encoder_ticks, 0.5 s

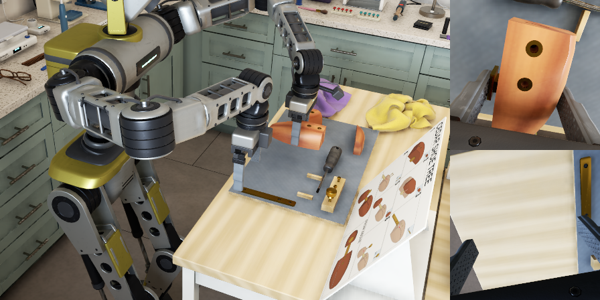R joints 104 33 -99 109 -79 85 -106, 400 -99 160, 0 0 -100, 0 100 0, 110. L joints 111 43 -122 102 -78 70 51, 448 208 96, 0 0 -100, -4 -100 0, 70. Torso joints 434. Base. Camera 684 -1082 876, -27 79 -55, 94 35 4
3235,2429,922,3286,1149,3018,842,110,3306,2540,663,3211,1156,2847,2623,70,434,0,0,2048

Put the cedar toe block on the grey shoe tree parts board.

3235,2429,922,3287,1149,3018,842,110,3332,2512,632,3230,1172,2821,3089,62,434,0,0,2048
